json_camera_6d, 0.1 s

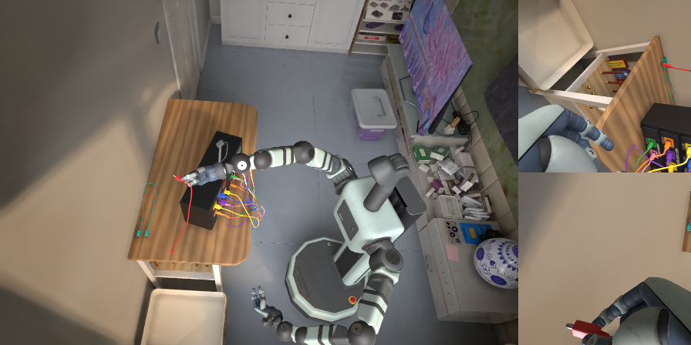R -250 21 1132, -69 24 -68, -64 23 73, 1, tips 13 30 104, 13 49 105, 6 38 53, -8 36 47. L -10 489 1441, -26 -90 36, 57 -44 -70, 15, tips 12 -20 105, 13 -59 106, 6 -37 62, -8 -34 55. Base. Camera 1658, 5 -55 -83
{"right": {"position": [-0.250, 0.021, 1.132], "rotation": [-0.329, -0.944, 0.001, -0.644, 0.226, 0.731], "gripper": 0.001, "thumb": [0.013, 0.030, 0.104], "index": [0.013, 0.049, 0.105], "middle": [0.006, 0.038, 0.053], "ring": [-0.008, 0.036, 0.047]}, "left": {"position": [-0.010, 0.489, 1.441], "rotation": [-0.782, -0.022, -0.623, 0.567, -0.442, -0.696], "gripper": 0.015, "thumb": [0.012, -0.020, 0.105], "index": [0.013, -0.059, 0.106], "middle": [0.006, -0.037, 0.062], "ring": [-0.008, -0.034, 0.055]}, "base": [0.000, 0.000, 0.000]}

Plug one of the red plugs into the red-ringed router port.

{"right": {"position": [-0.251, 0.020, 1.132], "rotation": [-0.330, -0.944, 0.003, -0.643, 0.227, 0.731], "gripper": 0.000, "thumb": [0.014, 0.043, 0.099], "index": [0.016, 0.035, 0.100], "middle": [0.006, 0.038, 0.052], "ring": [-0.008, 0.036, 0.047]}, "left": {"position": [-0.010, 0.489, 1.442], "rotation": [-0.783, -0.022, -0.622, 0.565, -0.443, -0.696], "gripper": 0.015, "thumb": [0.012, -0.020, 0.105], "index": [0.013, -0.059, 0.106], "middle": [0.006, -0.037, 0.063], "ring": [-0.008, -0.034, 0.056]}, "base": [-0.012, 0.024, -0.024]}
